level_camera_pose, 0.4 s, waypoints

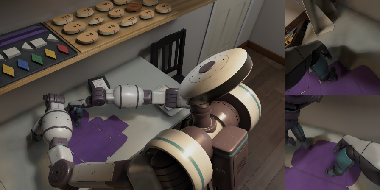R -335 1265 1065, -28 89 -36, -78 0 62, 48, tips 24 13 153, 22 106 154, 8 54 93. L -462 1266 929, 5 100 7, 62 -9 78, 21, tips 24 -29 135, 25 -86 136, 9 -54 90. Base. Camera 2087, 5 69 72, 100 -7 0
R416816516472589464422500562048t500500500i500500500m500500500 L384817482505600507562491578021t500500500i500500500m500500500 B500500500

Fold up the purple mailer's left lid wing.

R417820515472589465422499562061t492487500i500501500 L384823483505600507563491577030t500506499i499493500m500500503
